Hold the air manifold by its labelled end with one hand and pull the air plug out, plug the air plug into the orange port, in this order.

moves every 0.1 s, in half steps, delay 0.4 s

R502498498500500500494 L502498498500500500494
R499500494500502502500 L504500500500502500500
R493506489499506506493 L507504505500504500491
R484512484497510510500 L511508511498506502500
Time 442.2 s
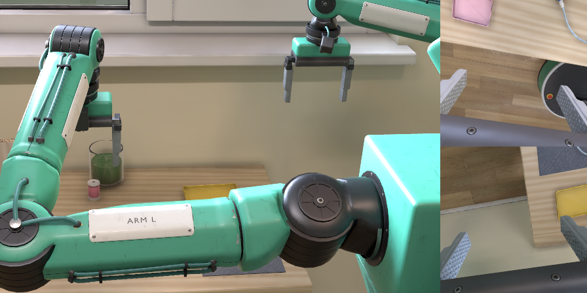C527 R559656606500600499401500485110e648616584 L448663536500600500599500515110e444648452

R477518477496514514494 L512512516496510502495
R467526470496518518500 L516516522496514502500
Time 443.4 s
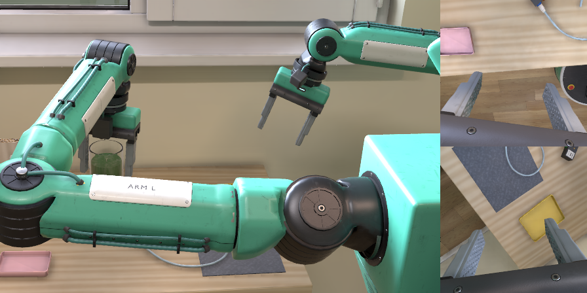C527 R539672590466594497408467523074e650627587 L457676552495600492598503483075e442640466

R454532460493526525497 L527534543494526503497
R456532463493526525500 L527532542494524501500e520460569
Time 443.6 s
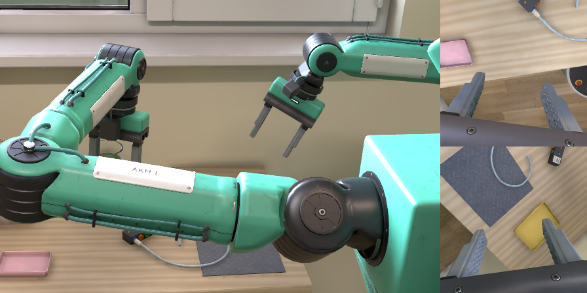C527 R534675586457590498414460533068e650631587 L460680557493599489596503473069e443634471

R454532462493526525500 L525534543494524501500e524458571
R456532463493528525500 L525532543494526503500e526466572
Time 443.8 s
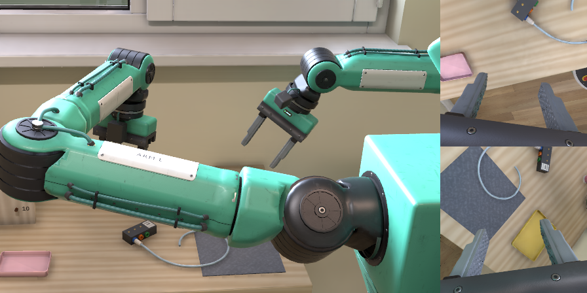C527 R528679582449586501422454543063e649634588 L463684562492599487593503464063e443629477

R456530461493528525500 L527534543494526503500e529474576
R456532461493526525500e465594488 L527536542494524503500e533472574
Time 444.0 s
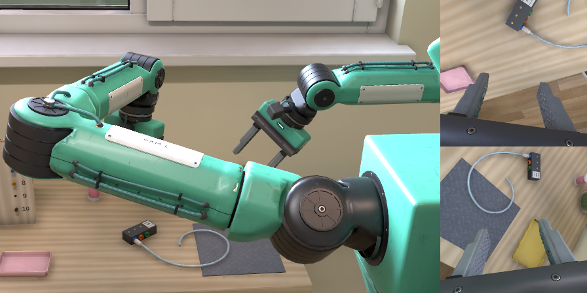C527 R523683578442581504431448551060e648637588 L466688567489598485589503455060e445624484

R454530462493526525500e464644478 L525542541496524502500e537472575
R456534467493526523500e461688453 L520548533496520502500e538478569
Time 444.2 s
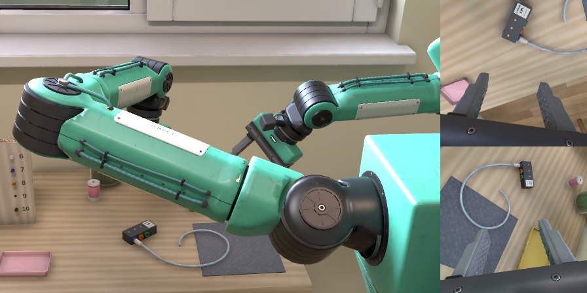C527 R518687575435576508442444559060e645640588 L468692572487598483585502447060e448619492

R455538471495526524500e456702426 L512552520498514502500e528494554
R458548479496522520500e460678413 L505550509
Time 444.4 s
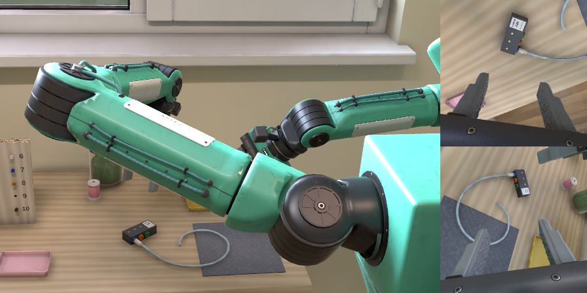C527 R515690572431572512450442564060e642645587 L470695575485597482581502441060e451616500

R463556492499514512500e469632418 L502542502500502500500
R474552501e479588435 L502530498
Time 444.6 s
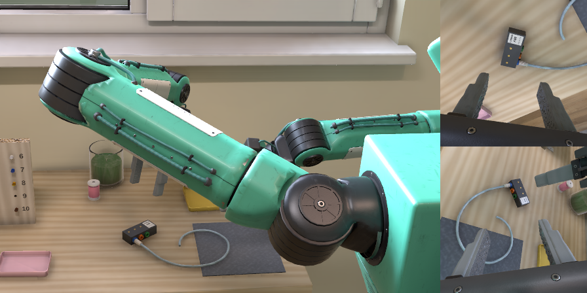C527 R509694568426566516462440570060e638660585 L473700580483597481575501434060e455613508

R485538504500502502500e489552456 L502520498
R494518503e493526477 L502510498
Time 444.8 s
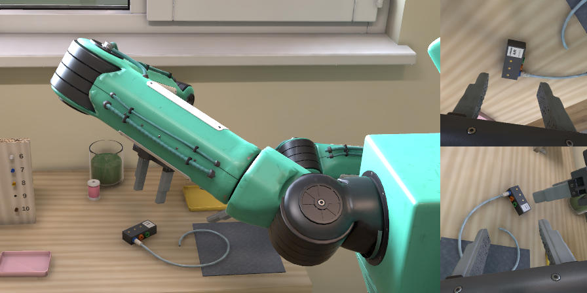C527 R503699564422558523476439575060e634681578 L474707583481596481571500429060e458612513

R500506500
hold
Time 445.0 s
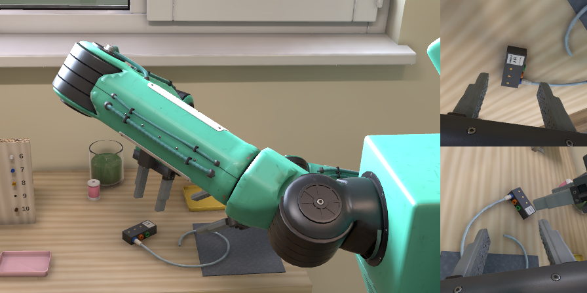C527 R499706563421556526481438576060e630696569 L474712583481596481570500429060e458614516

hold
hold
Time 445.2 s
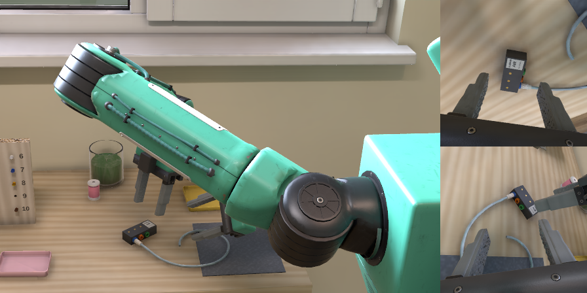C527 R497709564421556526481439577060e629702564 L474714583481596481570500429060e459614517

hold
L502496498
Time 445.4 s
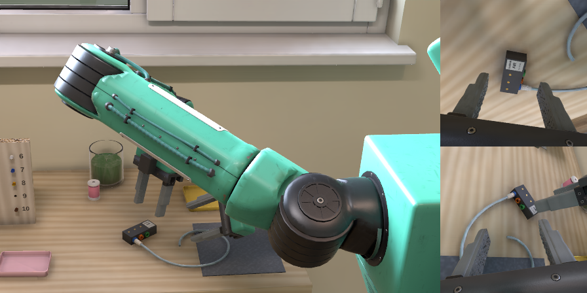C527 R497710564421556526481438577060e629703563 L474714583481596481570500429060e459615517

R502496498 L504494496
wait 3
L502506500500500500497
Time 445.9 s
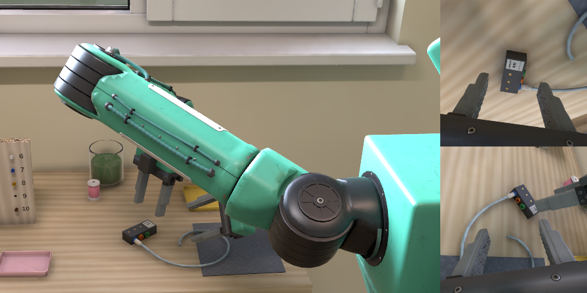C527 R497710564421556526481438577060e629703563 L474714583481596481570500429060e459615517

L504516502
L505530505502500500496
L505540505502502500493e511514527
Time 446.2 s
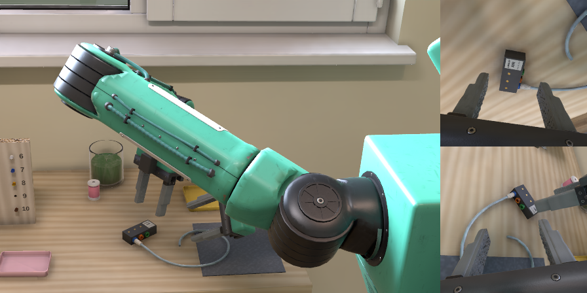C527 R497710564421556526481438577060e629703563 L474714583481596481570500429060e459615517

L502542500e511510525
L499536494500500502496
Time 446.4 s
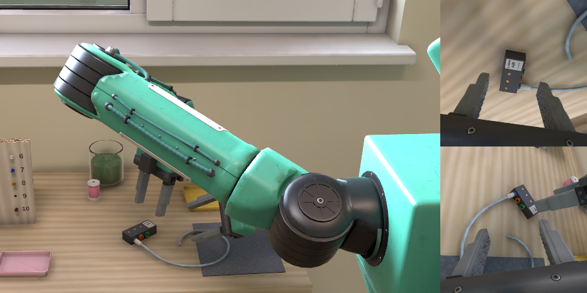C527 R497710564421556526481438577060e629703563 L474714583481596481570500429057e459615517

L497528494
L497518494500500500500
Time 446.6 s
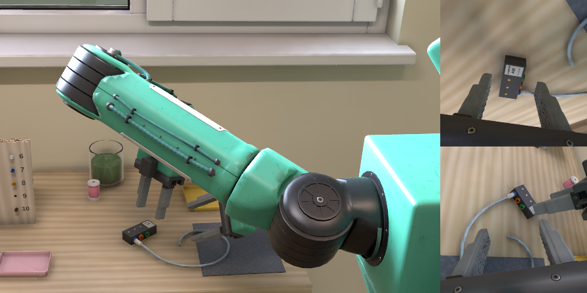C527 R497710564421556526481438577060e629703563 L475718584481596481571500429053e459616519

L498508496
hold
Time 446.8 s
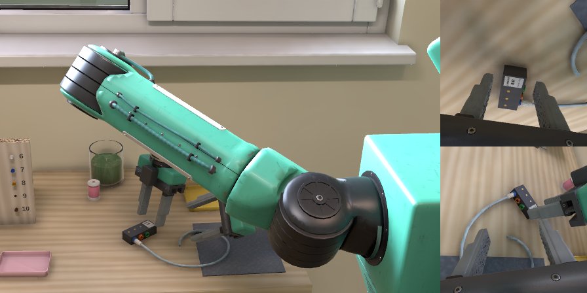C527 R497710564421556526481438577060e629703563 L475723584481596481570500429050e460617521

hold
L502496498500500500460
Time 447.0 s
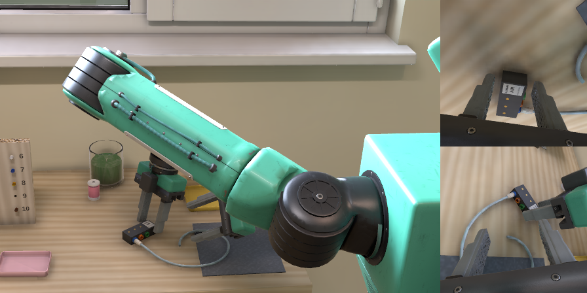C527 R497710564421556526481438577060e629703563 L474726583480596481570500429046e461618522

L502496498500500500460
L502498498500500500469
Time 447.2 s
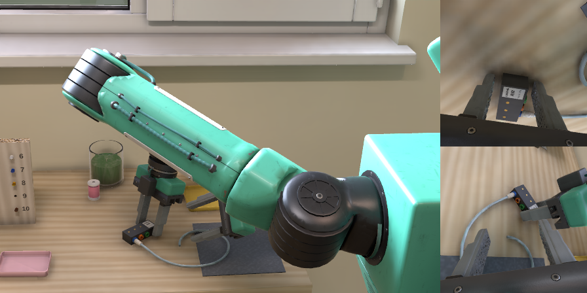C527 R497710564421556526481438577060e629703563 L474727583481596481570500429046e460619522

hold
hold
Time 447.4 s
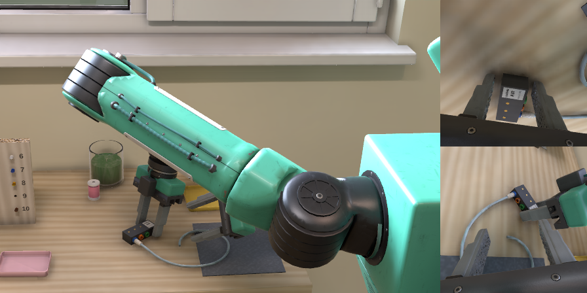C527 R497710564421556526481438577060e629703563 L474728583481596481570500429046e460619522

hold
L502488498500496500500
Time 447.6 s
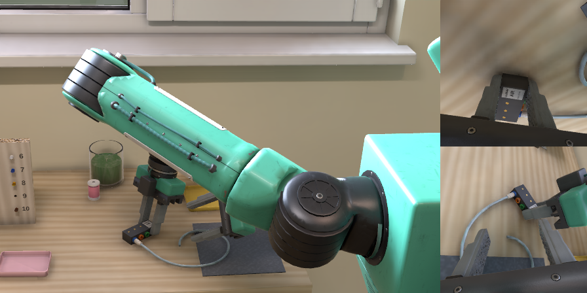C527 R497710564421556526481438577060e629703563 L474727583481596481570500429029e460619522

L502480496500492500500
L503472494500486500500
L503468494500480500500
L503476492500472500500
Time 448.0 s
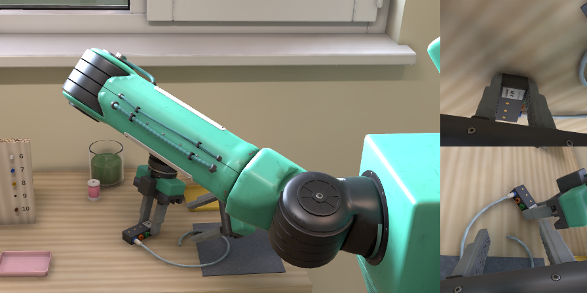C527 R497710564421556526481438577060e629703563 L474728583481596481570500429029e460619523

L503486492500468500500
L503492492500466500500
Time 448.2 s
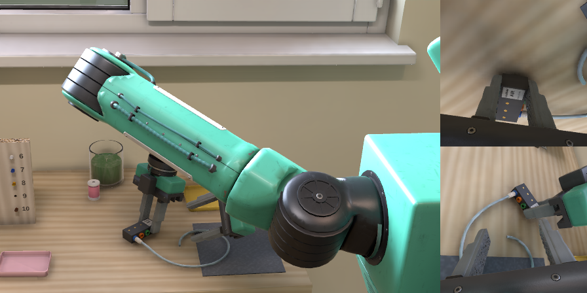C527 R497710564421556526481438577060e629703563 L474726583481596480571500430029e460618522

L503492490500464500500
L503492490500466500500
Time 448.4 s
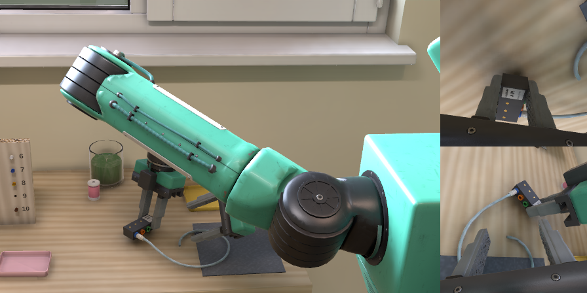C527 R497710564421556526481438577060e629703563 L474723582483596479577500436029e460617521

L505492491498466500500
L505494491498466500500
